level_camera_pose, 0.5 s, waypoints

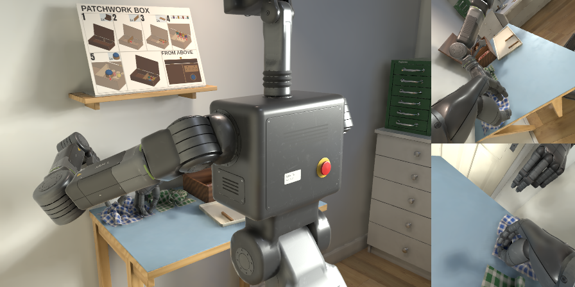R -253 590 1275, -5 100 -4, -80 -7 -60, 4, tips 16 41 121, 23 59 124, 6 60 123, -9 40 62, -20 39 56. L -333 492 1143, 0 100 0, -81 0 -58, 26, tips 15 -26 124, 24 -67 126, 6 -68 126, -10 -40 66, -22 -39 60. Base. Camera 604, 0 26 97, 100 2 0
R437647569495600496420493440004t500500500i500500500m500500500r500500500l500500500 L417623536500600500419500442026t500500500i500500500m500500500r500500500l500500500 B500500500

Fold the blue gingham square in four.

R436647568494600496420493440017t499490504i501503502m500501502r499500504l500500503 L417623536500600500419500442027l500500499
